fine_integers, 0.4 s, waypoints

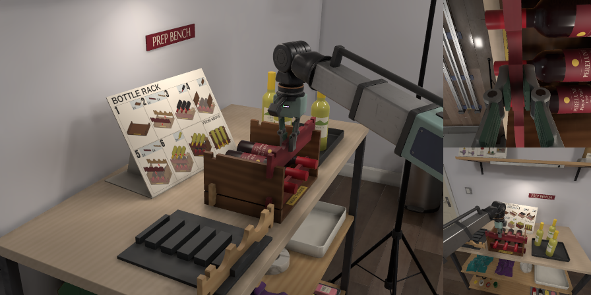R 642 -294 171, 0 0 -100, 100 0 0, 11. Camera 244 817 642, 43 -82 -38, -88 -47 0
64175,-29386,17131,22254,22148,-72,1120

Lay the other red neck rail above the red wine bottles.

64174,-29366,16779,22209,22105,-147,2535
